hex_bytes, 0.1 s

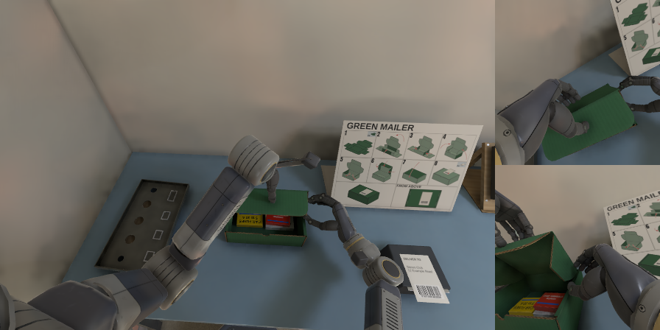R 189 605 349, -78 39 48, 27 -49 83, 34, tips 15 23 123, 21 72 125, 4 72 125, -13 73 122, -27 75 109. L 67 498 349, 17 98 -12, -6 -11 -99, 50, tips 15 -15 124, 21 -79 126, 4 -80 126, -12 -80 122, -27 -82 109. Base. Camera 1503, 0 75 66, 100 0 0

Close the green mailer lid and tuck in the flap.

8047FF8048048078066FA8008008008008008008008008008008008008008008007ED8538658977F781B780800800800800800800800800800800800800800800800800800800
